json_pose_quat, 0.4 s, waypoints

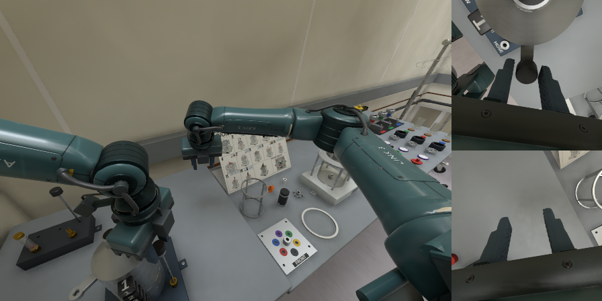R 545 -106 222, 34 -5 -94, -16 -99 -1, 42. L 325 42 215, 0 0 -100, 85 -52 0, 32. Base. Camera 112 -30 572, 78 -28 -56, -34 -94 0
{"right": {"position": [0.545, -0.106, 0.222], "rotation": [0.012, 0.981, -0.081, 0.175], "gripper": 0.042}, "left": {"position": [0.325, 0.042, 0.215], "rotation": [0.001, -0.873, -0.488, 0.000], "gripper": 0.032}, "base": [0.000, 0.000, 0.000]}

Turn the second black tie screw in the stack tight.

{"right": {"position": [0.546, -0.106, 0.222]}, "left": {"rotation": [0.002, -0.906, -0.424, -0.001], "gripper": 0.019}}
